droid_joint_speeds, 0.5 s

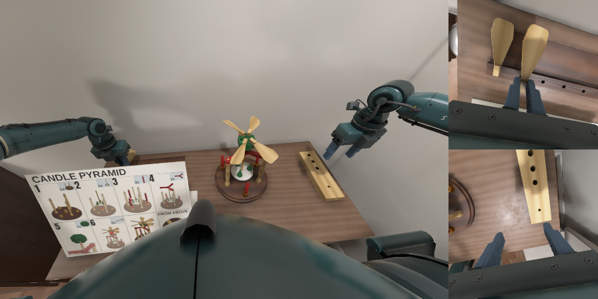R joints 92 84 -97 109 -92 86 26, 381 -429 223, 0 -1 -100, -2 -100 1, 70. L joints 87 45 -119 66 102 -59 20, 545 371 84, 3 -1 -100, 3 -100 1, 12. Torso joints 439. Base. Head -7 48. Camera 108 -9 605, 66 -8 -74, -12 -99 0

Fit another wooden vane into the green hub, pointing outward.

[0.00, 0.00, 0.00, 0.00, 0.00, -0.01, 0.00, 0.36, 0.50, 0.05, 0.06, 0.52, 0.00, -0.43, 0.06, 0.94, 0.002, 0.000, 0.000, 0.000, 0.00, 0.00]
